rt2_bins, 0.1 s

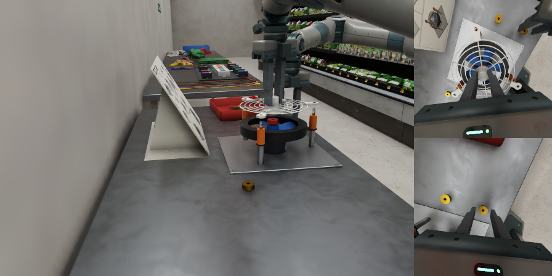R 542 -233 860, 0 0 -100, -86 -51 0, 45. L 571 -9 979, 0 0 -100, -62 -78 0, 29. Camera 469 959 1189, 29 -90 -32, -96 -29 -3

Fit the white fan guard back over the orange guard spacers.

0 128 128 128 128 128 128 166 128 128 126 128 128 128 218
